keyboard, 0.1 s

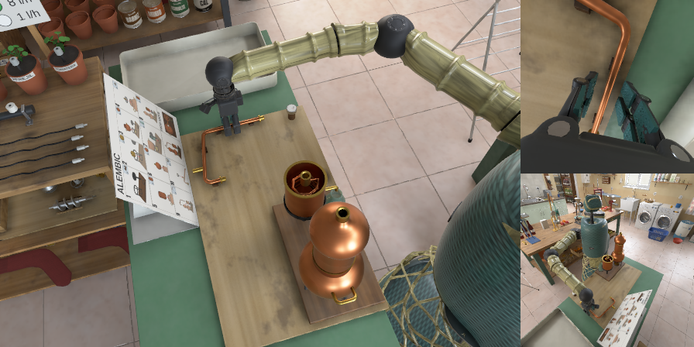R -166 1088 865, -1 100 0, -26 0 97, 42. Camera 1903, -5 85 53, 100 6 0

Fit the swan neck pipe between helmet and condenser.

-
